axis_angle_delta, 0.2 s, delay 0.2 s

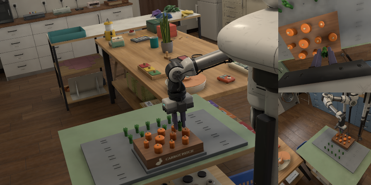R 636 38 147, 1 -1 -100, -18 -98 0, 20. Base. Camera -287 671 784, 82 -42 -39, -50 -86 -12

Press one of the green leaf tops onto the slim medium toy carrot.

position: -2.8 -0.3 -0.4; rotation: 0.01 1.00 0.01 0.5; gripper: 1.4
base: 0.0 0.0 0.0
